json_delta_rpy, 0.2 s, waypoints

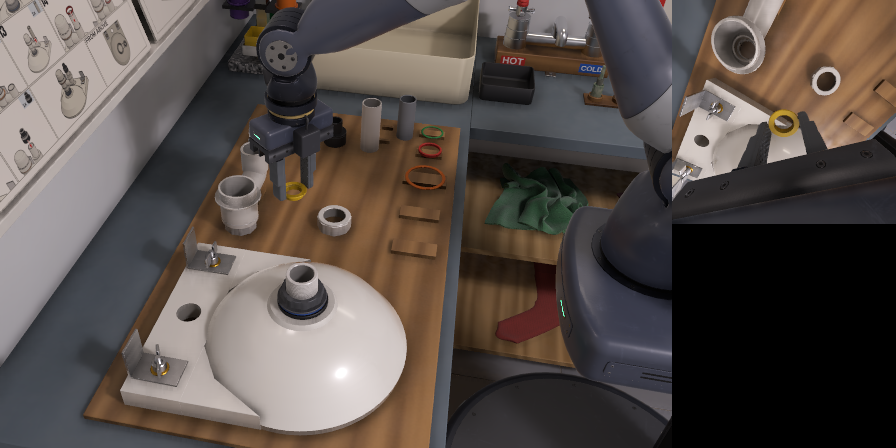R 575 -7 904, 0 -1 -100, -63 -77 0, 39. Base. Camera 364 744 1494, 14 -75 -65, -98 -21 2

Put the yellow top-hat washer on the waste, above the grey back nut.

{"arm": {"position": {"x": -11.9, "y": 41.7, "z": 24.3}, "rotation": {"roll": 0.2, "pitch": 0.2, "yaw": 0.0}, "grip": 0.32}, "base": {"forward": 0.0, "left": -0.1, "turn_left": 0.0}}
